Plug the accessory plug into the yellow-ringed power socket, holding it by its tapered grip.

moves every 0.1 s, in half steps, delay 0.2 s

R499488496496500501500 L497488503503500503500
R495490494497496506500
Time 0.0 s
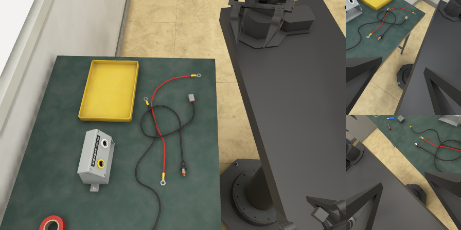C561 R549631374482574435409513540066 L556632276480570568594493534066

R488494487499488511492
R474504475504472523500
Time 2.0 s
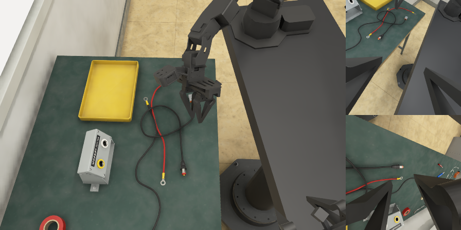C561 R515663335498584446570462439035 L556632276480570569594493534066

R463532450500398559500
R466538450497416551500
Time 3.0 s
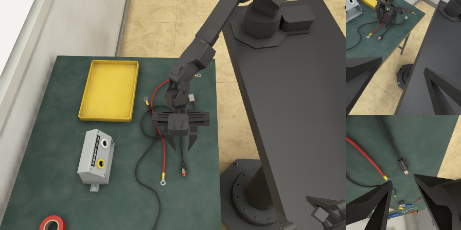C561 R507682323503586449600499504035 L556632276480570569594493534066

R498490477495494507500
R499506469497490508500
R501522462497482511500
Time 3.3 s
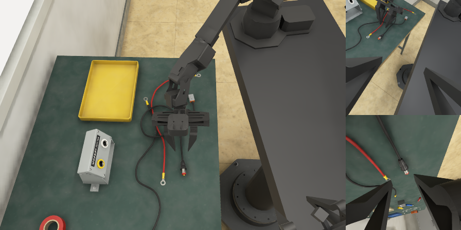C561 R507682323503586449600499504035 L556632276480570569594493534066

R501532456495478512500
R502536455495480512500
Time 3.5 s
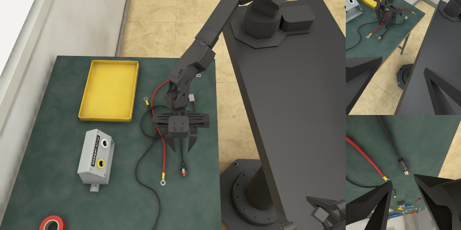C561 R507685322503587450600500506035 L556632276480570569594493534066

R502532458
R502524463
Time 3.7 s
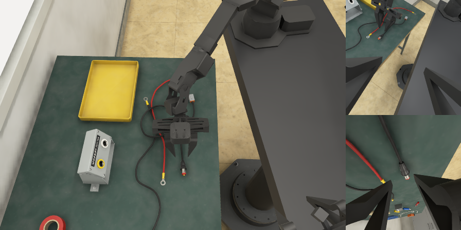C561 R507689320504587451599503513035 L556632276480570569594493534066

R502512469
R500498473
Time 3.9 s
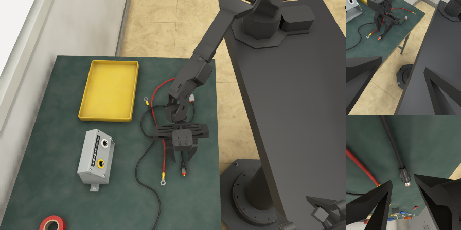C561 R508694318504587451599504515035 L556632276480570569594493534066

hold
hold
